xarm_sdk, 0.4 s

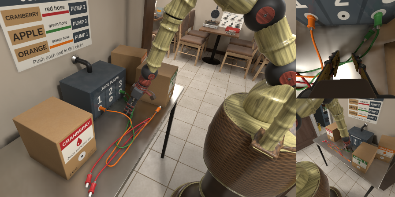R 607 205 29, 29 15 -95, 32 -94 -5, 44. Base. Camera 36 769 686, 51 -64 -58, -74 -67 9
arm.set_servo_cartesian([606.9, 205.2, 29.0, -177.2, -18.9, 18.1])
arm.set_gripper_position(284)
base.move(0.0, 0.0, 0.0)

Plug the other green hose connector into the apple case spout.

arm.set_servo_cartesian([640.7, 217.5, 29.5, -176.3, -19.8, 21.4])
arm.set_gripper_position(285)
base.move(0.1, 0.0, 0.0)
